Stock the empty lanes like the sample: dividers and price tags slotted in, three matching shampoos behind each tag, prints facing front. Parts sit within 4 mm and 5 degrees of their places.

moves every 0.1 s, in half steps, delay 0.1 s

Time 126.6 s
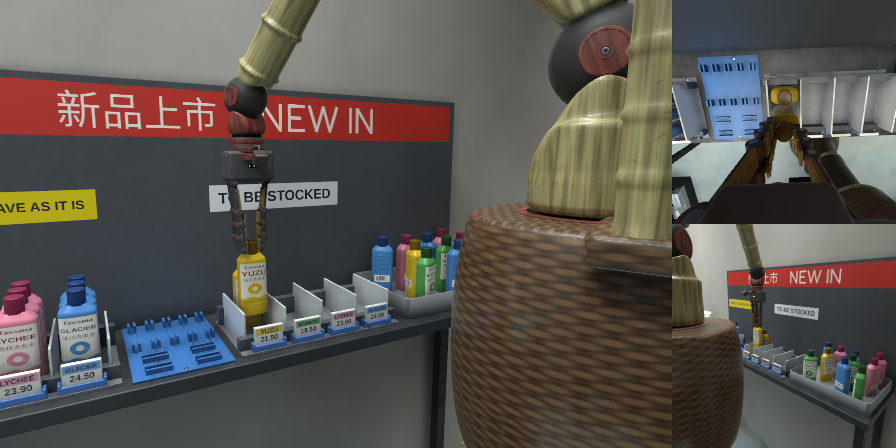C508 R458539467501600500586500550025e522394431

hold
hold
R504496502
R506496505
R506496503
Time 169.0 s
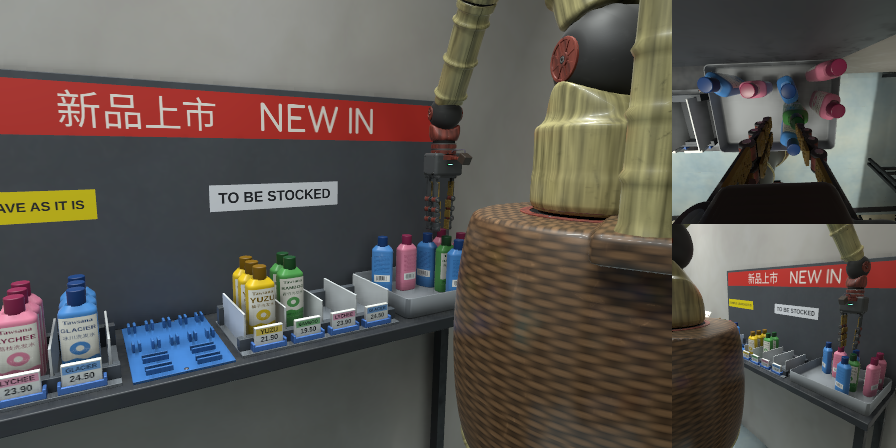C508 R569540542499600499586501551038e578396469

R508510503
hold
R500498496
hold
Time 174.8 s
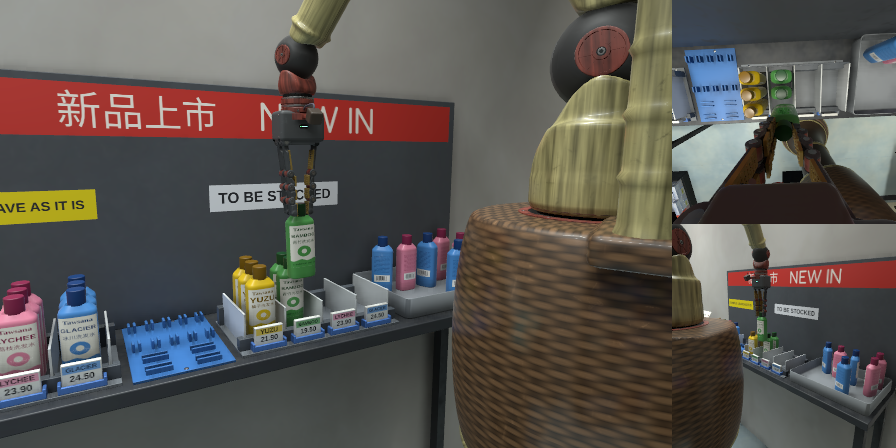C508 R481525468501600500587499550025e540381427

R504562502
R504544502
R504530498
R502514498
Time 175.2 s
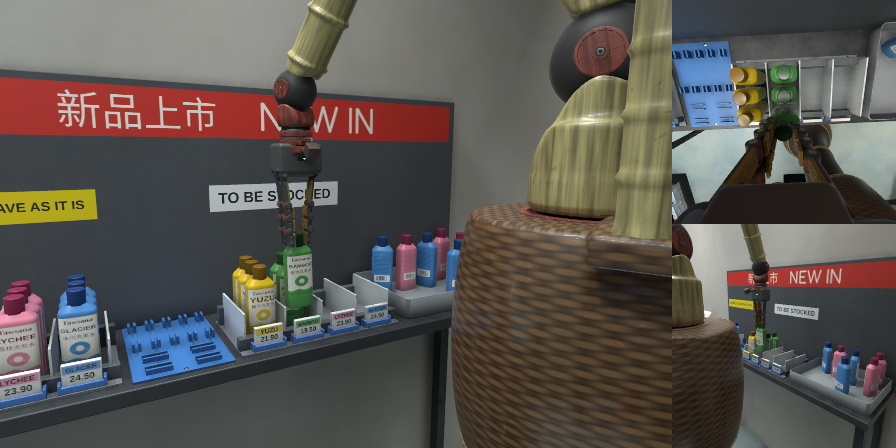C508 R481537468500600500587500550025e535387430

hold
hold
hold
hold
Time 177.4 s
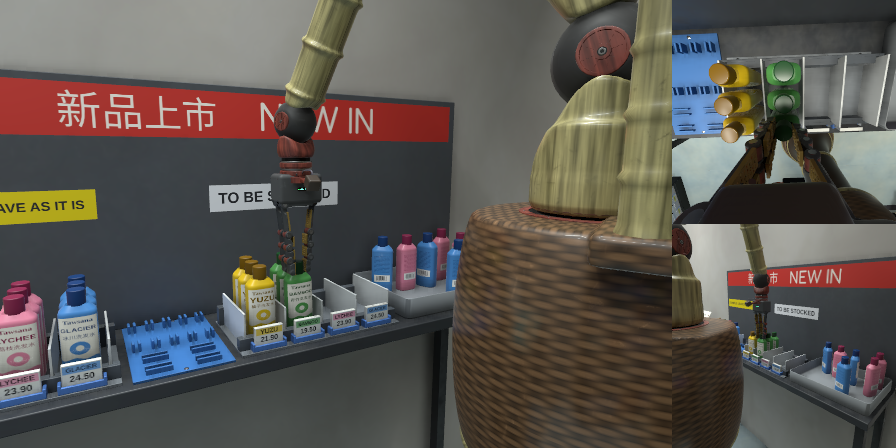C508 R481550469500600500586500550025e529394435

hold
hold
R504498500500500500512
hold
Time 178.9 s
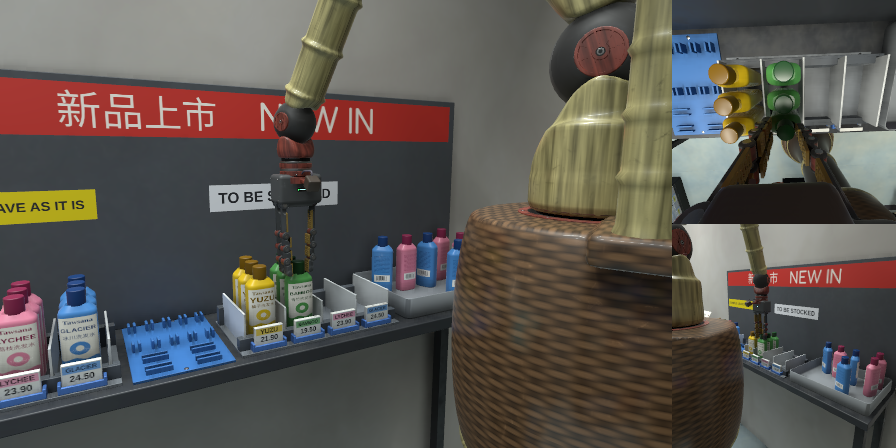C508 R481550469500600500586500550037e529394435

R517440512500508502500
R538436526500518500500
R562448548500528500500
R578470566500536500500
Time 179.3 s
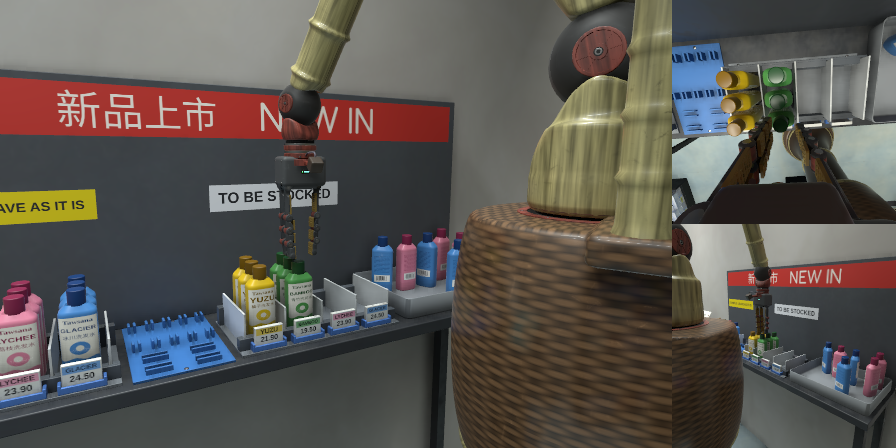C508 R485538473500600500590500543037e538386433

R589488573498542500500
R589496575500544498500
R591498573500544498500
R591498573500544498500
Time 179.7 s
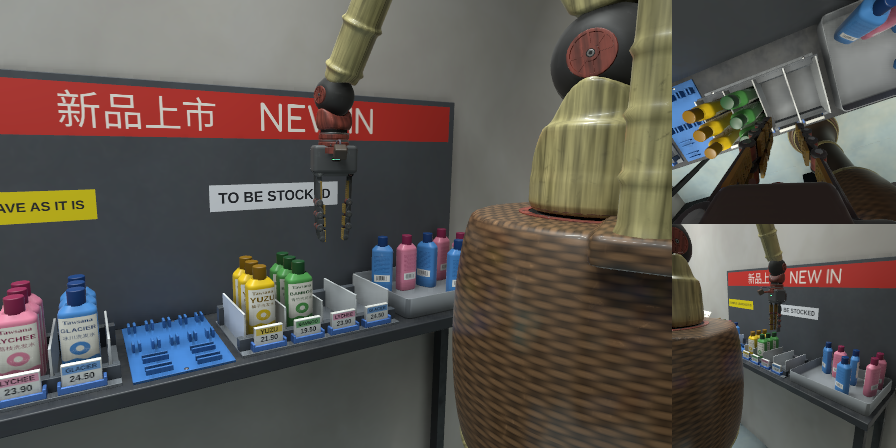C508 R503536488499600500599501514037e548385441

R591496573502544498500
R592498571502544498500
R592498571502544498500
R589498573500544498500
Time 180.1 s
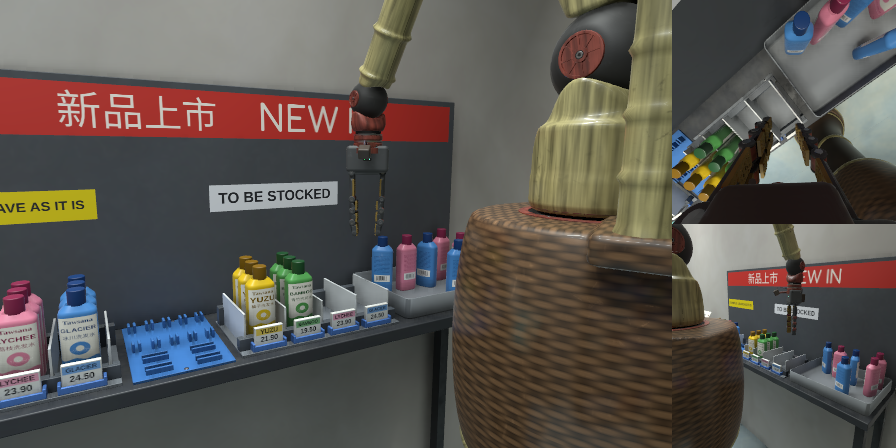C508 R522536504499600500598501482037e557385448

R589498573500544498500
R589500573502544498500
R590498571502544498500
R590496571502544498500
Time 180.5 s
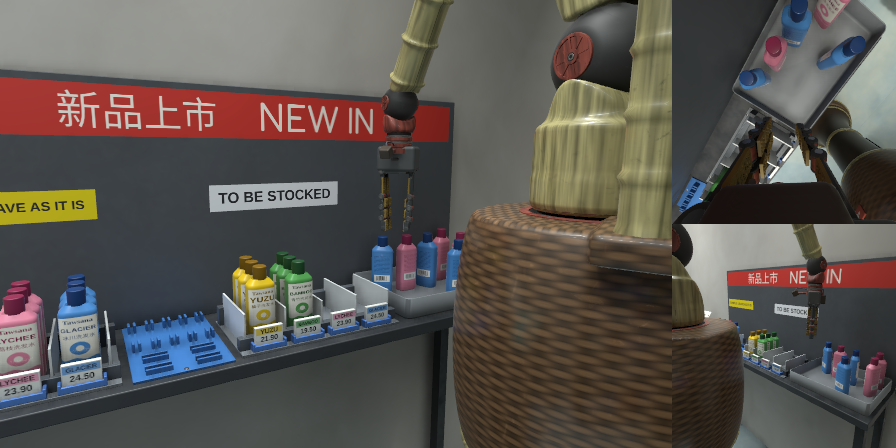C508 R538536517499600499590500455037e563387454

R590498571502544498500
R587498573502544498500
R588498571500544498500
R587498573500544498500
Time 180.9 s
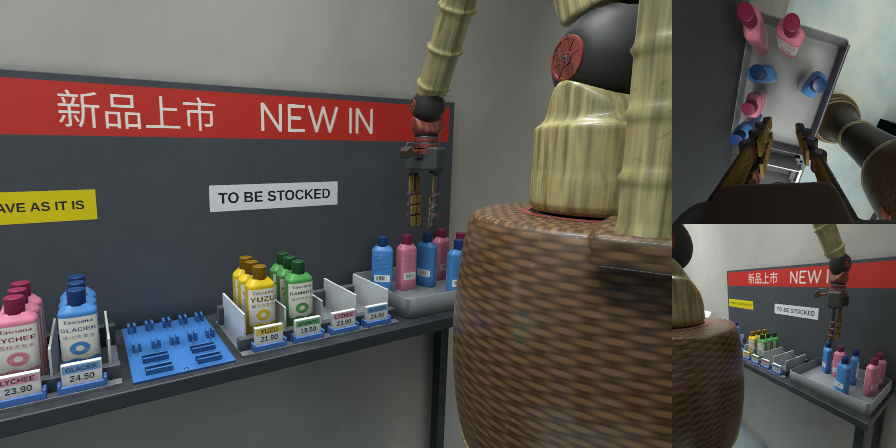C508 R559536535499600500568500427037e575392465

R590500571502544498500
R588502571502544498500
R580504564502540498500
R569510555502534498500
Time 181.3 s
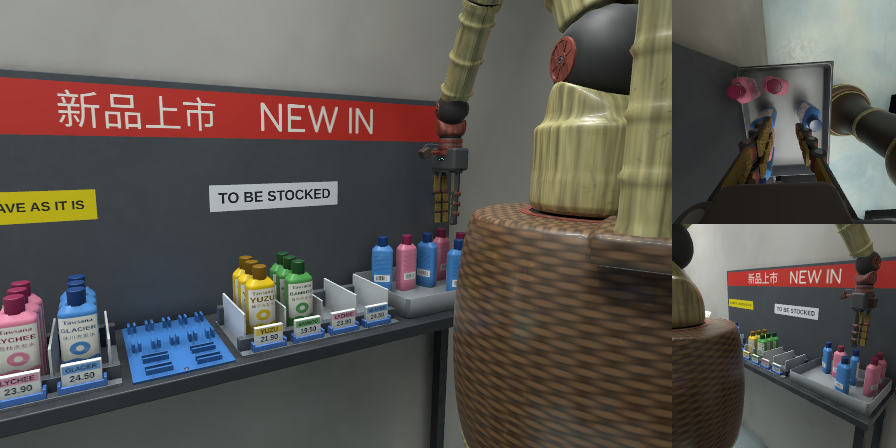C508 R575537549499600499545500411037e581397471

R549518537502524498500
R524524518502512498500
R508520505502504498500
R500508498
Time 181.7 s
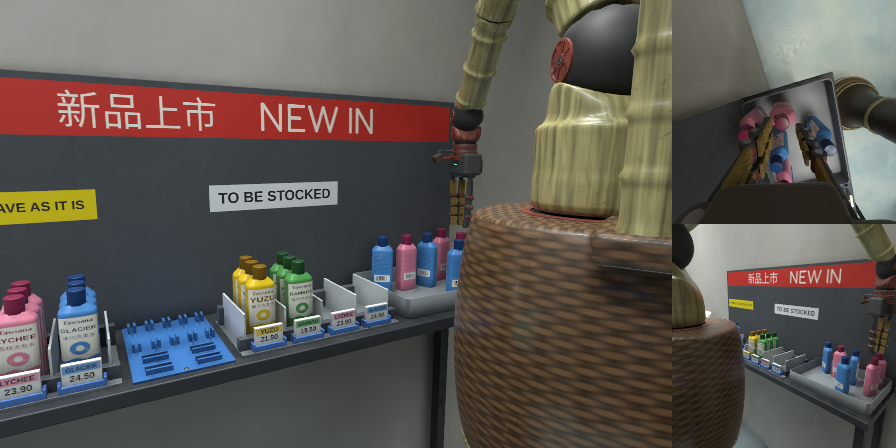C508 R586541558500600500527500404037e587404478

hold
R500496496
hold
hold
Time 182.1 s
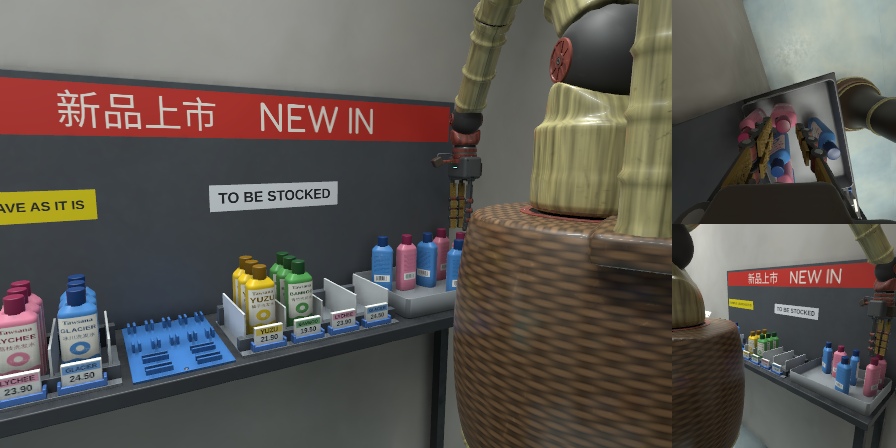C508 R586542558500600500527500404037e587404478

hold
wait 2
R499496492
R497496492
hold
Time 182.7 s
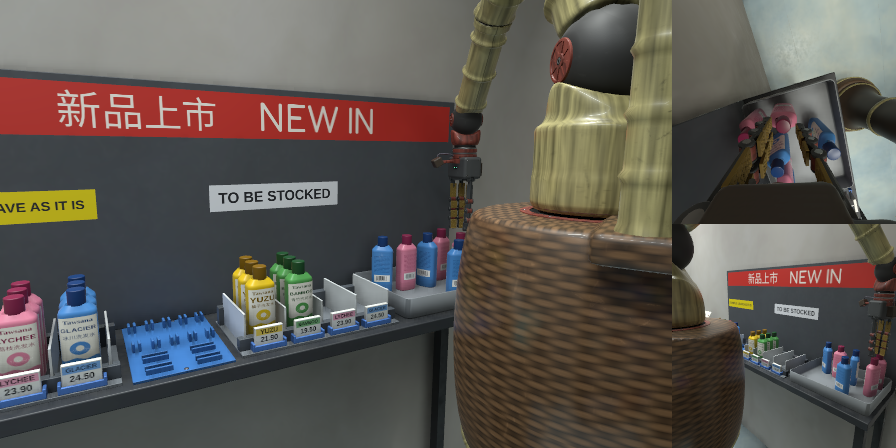C508 R586542557500600500527500404037e586404478

hold
hold
R498514500500502500500
R496530500500506500500
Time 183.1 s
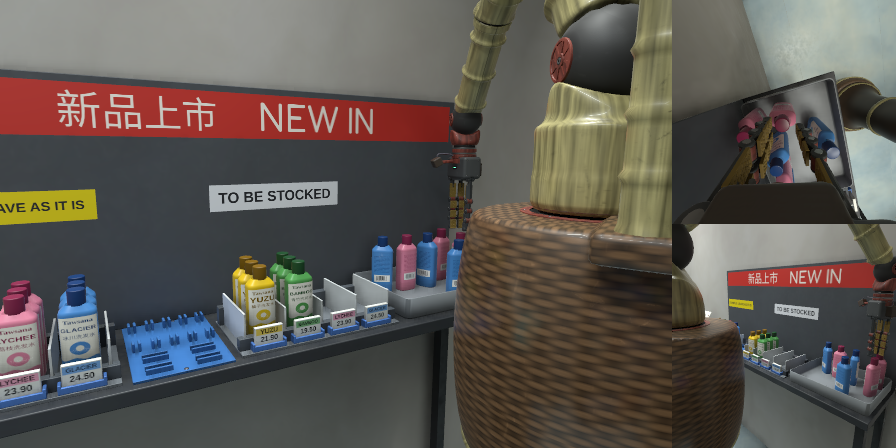C508 R585542557500600500527500404037e586404478

R496538498
R498528500
R500514498
hold
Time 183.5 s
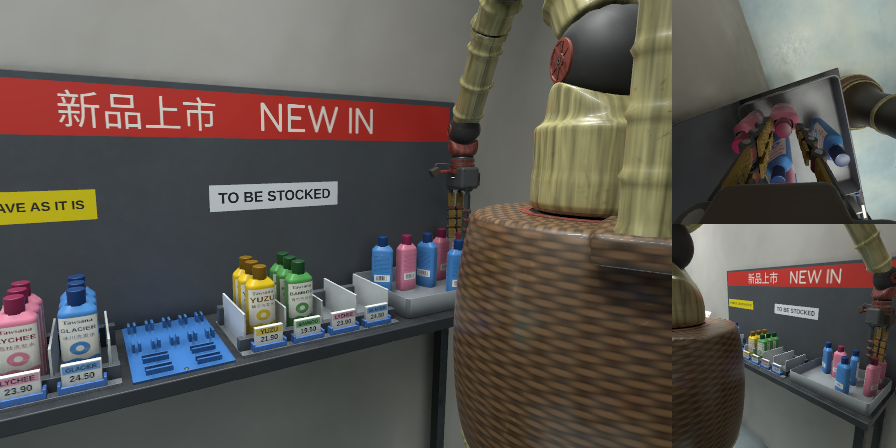C508 R585550558500600500525500403037e586408481

hold
R500496496
R500496496500500500481
hold
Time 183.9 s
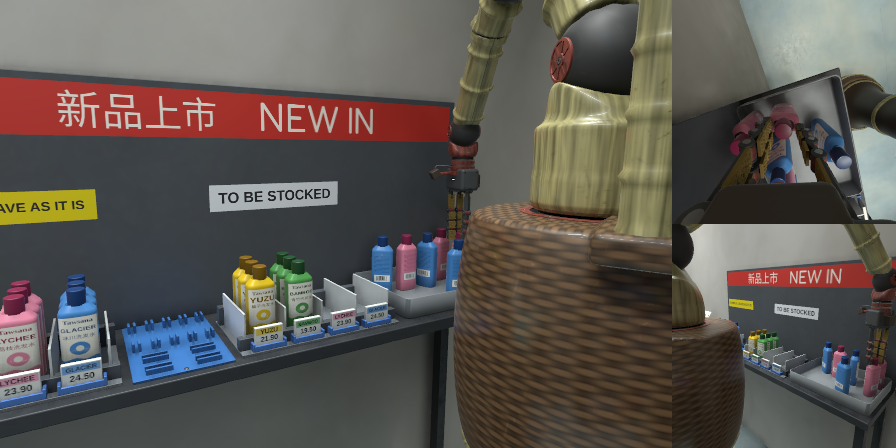C508 R585550558500600500525500403037e586409481

R500496498
hold
hold
hold
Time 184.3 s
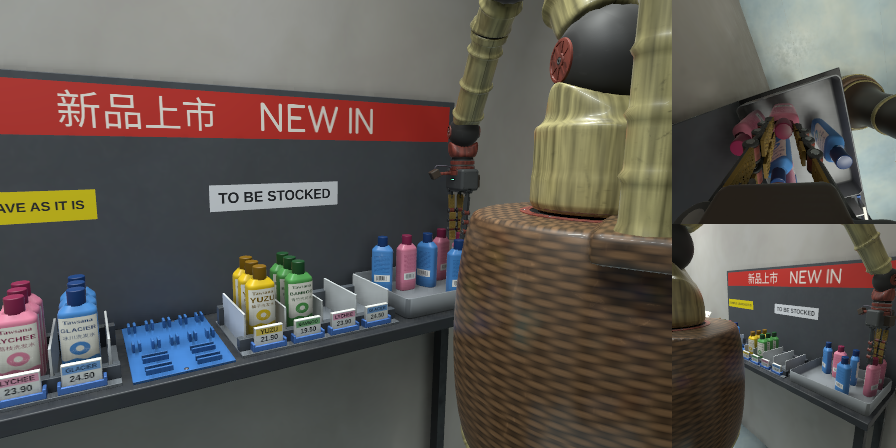C508 R585550558500600500525500403026e586409481

hold
hold
R500496496500500502492
hold
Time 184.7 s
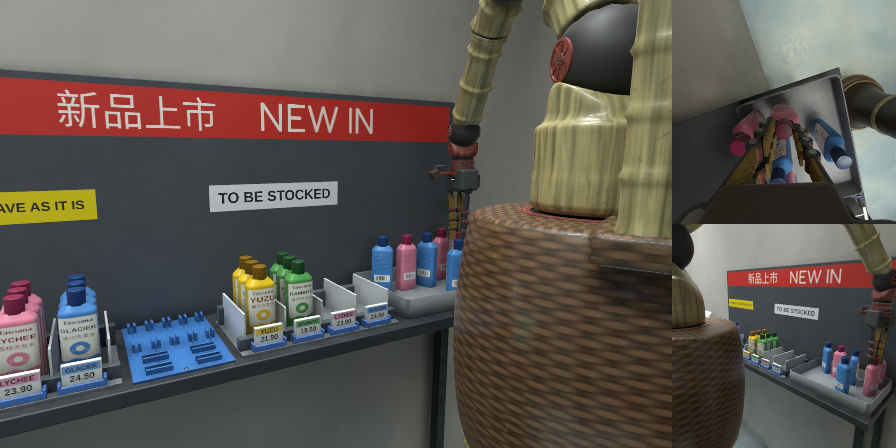C508 R585550558500600500525500403026e586409481

R500492498
R500472498
R500446498
R500416498
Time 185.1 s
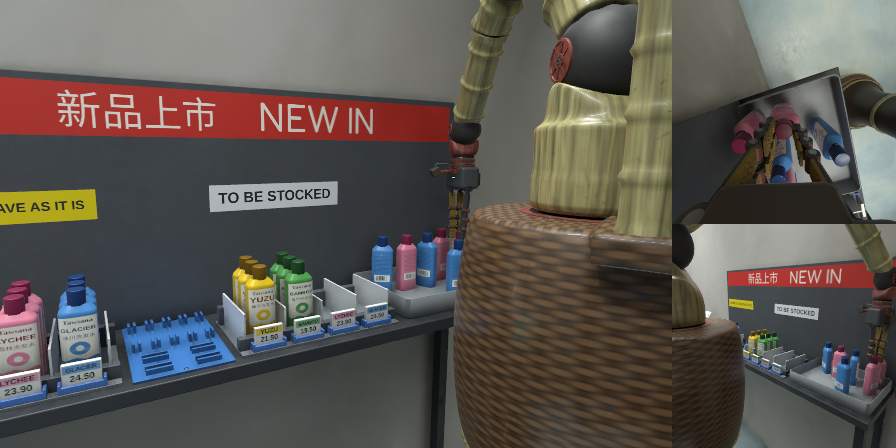C508 R585547558499600500525500403025e586408481

R501398494
R495388491500496500500
R485386489500490500500
R466392479500482498500
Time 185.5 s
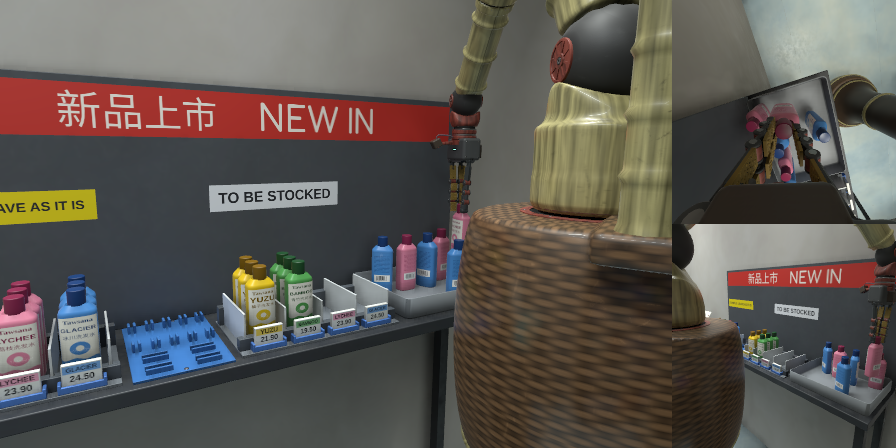C508 R583524557499600500528501404025e586394470

R449406467500472498500
R430428455500462500500
R417450444498454502500
R409476439498450500500
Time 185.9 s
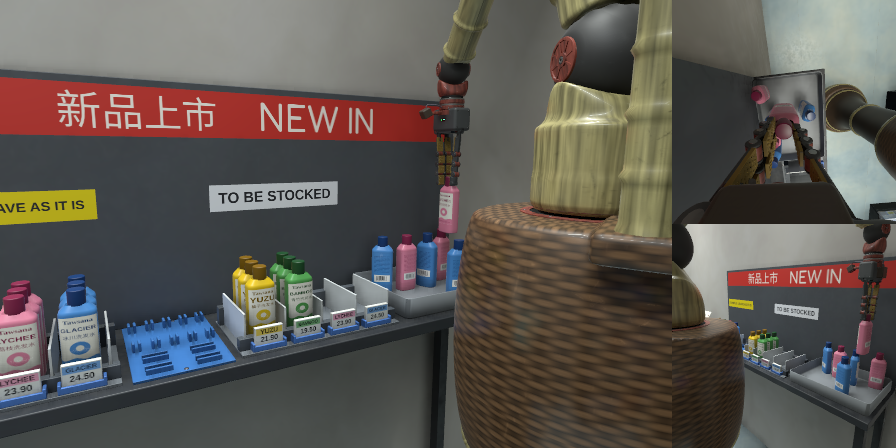C508 R570509548500600500552500414025e580384459

R407490439500448500500
R406496437500448502500
R406494437498448502500
R406494437498448500500
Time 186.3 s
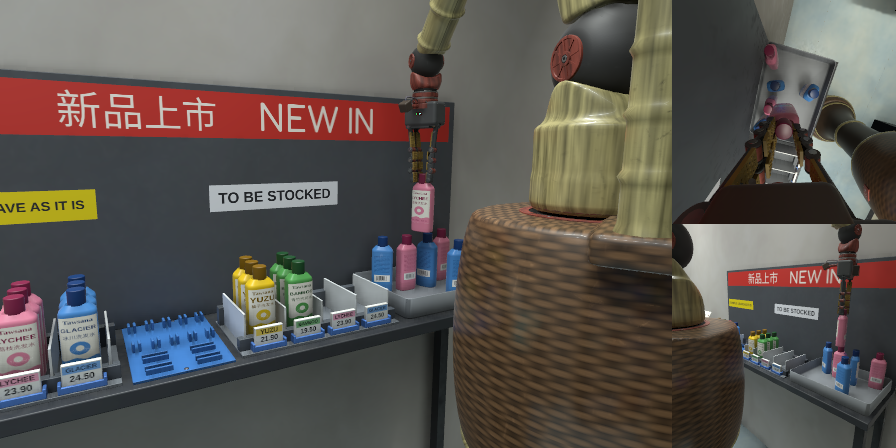C508 R550509535500600500580500439025e572380451

R406494437500448500500
R406496437500448502500
R406496437498448502500
R406496437498446502500
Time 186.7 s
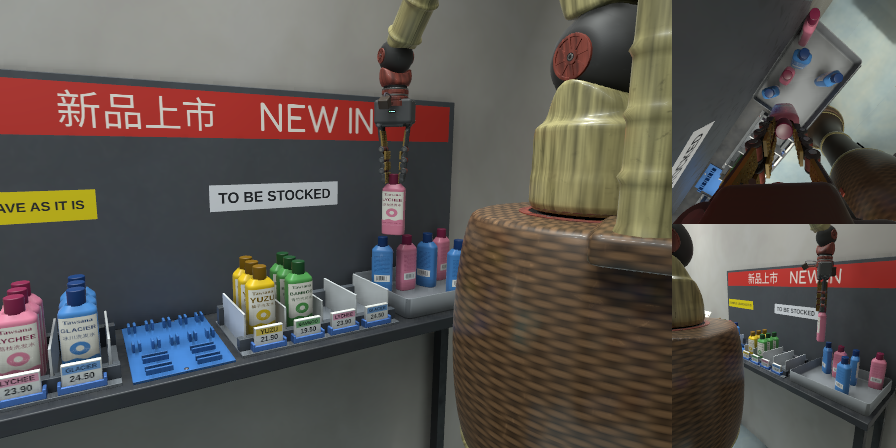C508 R530508523500600500596500473025e564378445

R405496439500446502500
R406496437500448502500
R406498437500448502500
R408504437500448500500
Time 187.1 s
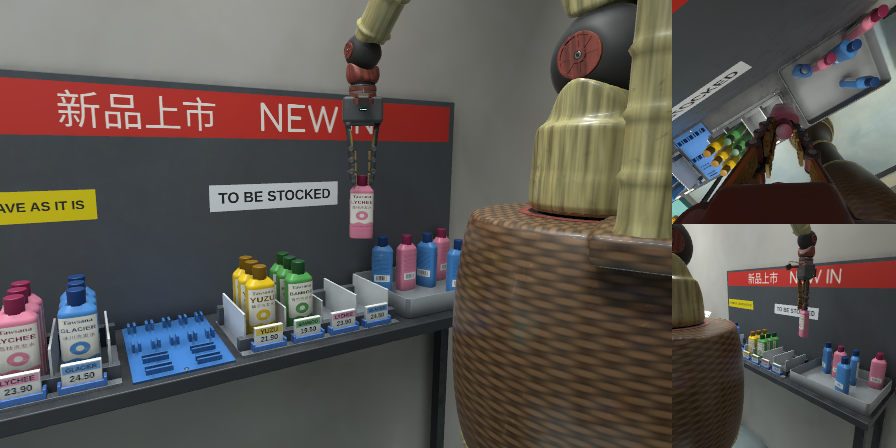C508 R510509510500600500599500512025e557377439

R411518441500450500500
R421542448498456502500
R434566455498464502500
R455580469500474502500
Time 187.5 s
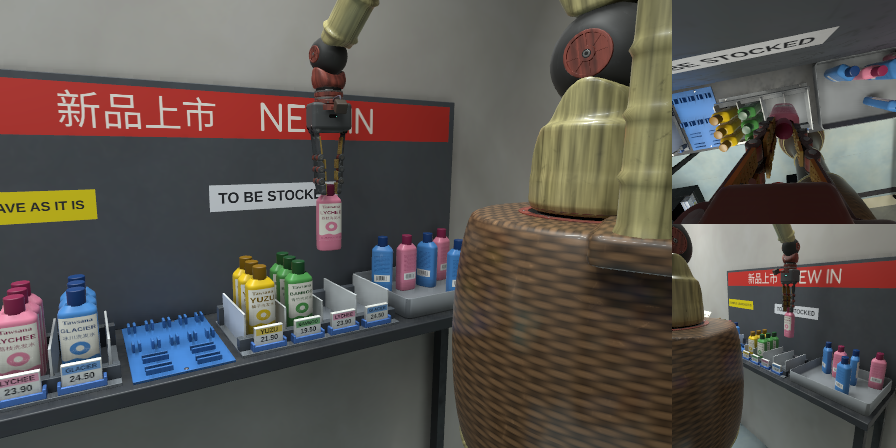C508 R492517499501600500590500543025e547381439

R474582481500484502500
R491574491
R498562496500498502500
R502544498
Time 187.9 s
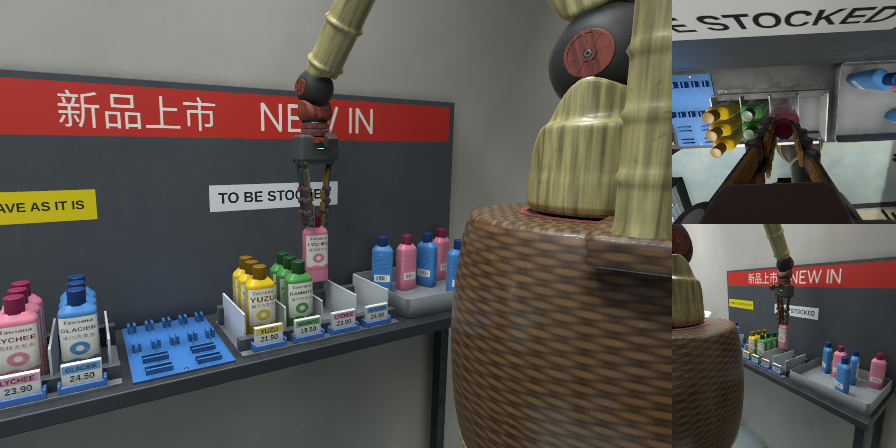C508 R488534496500600500587500550025e539389443

R502530498
R502514498
R502504498
hold
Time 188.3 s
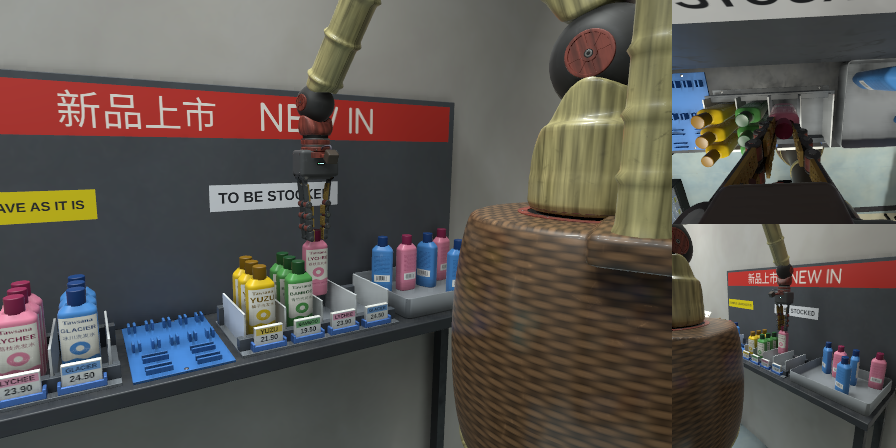C508 R488538496500600500587500550025e538391445

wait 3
R504496500
hold
R504496500
hold
